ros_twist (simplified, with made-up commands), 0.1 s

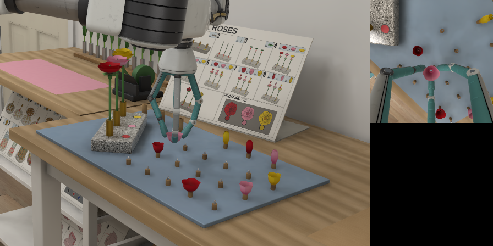R 526 -275 82, 0 1 -100, 35 -94 0, 31, tips 0 -22 199, 19 11 199, -19 11 199. Base. Camera -320 -1257 515, 64 71 -30, 76 -65 5

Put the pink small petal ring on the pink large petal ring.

twist: {linear: {x: -0.002, y: 0.126, z: 0.198}, angular: {x: 0.00, y: 0.00, z: 0.00}}
gripper: {position: 0.028}
thumb: {thumb_x: 0.000, thumb_y: 0.000, thumb_z: 0.000}
index: {index_x: 0.000, index_y: 0.000, index_z: 0.000}
middle: {middle_x: 0.000, middle_y: 0.000, middle_z: 0.000}
cmd_vel: {linear: {x: 0.000, y: 0.000}, angular: {z: 0.00}}
